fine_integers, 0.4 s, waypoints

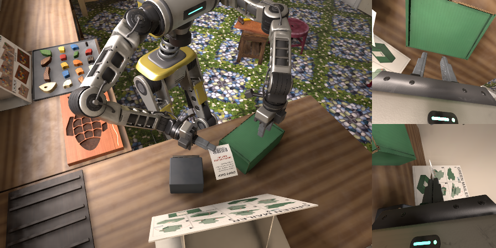R 426 -240 144, 97 24 -8, 10 -8 99, 0. L 522 -68 173, 4 -1 -100, 6 100 -1, 33. Base. Camera 703 -662 867, -44 46 -77, 72 70 0
42620,-24019,14378,12264,14112,14051,6,52171,-6802,17348,975,30958,-136,3264,0,0,0

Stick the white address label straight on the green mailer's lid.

43395,-13827,13624,10069,16487,16131,0,52198,-6785,17325,1100,30947,-158,3264,12,14,7
